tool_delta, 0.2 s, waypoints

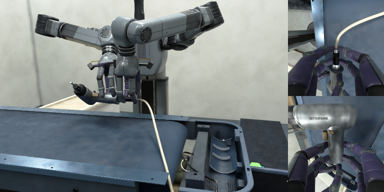R -139 250 1026, 4 84 -54, 16 53 83, 37, tips 23 -27 175, 22 28 176, -22 24 175, -22 -25 174. L -59 253 1001, 1 96 26, -23 26 -94, 7, tips 22 13 175, 22 -13 175, -22 -16 176, -22 17 175. Camera 582, -1 24 97, 100 3 0

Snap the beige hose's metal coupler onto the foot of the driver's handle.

R502499495501501500486t499538481i500444466m500448469r500552468 L502499500500501500532t500531501i500471501m500474501r500525502
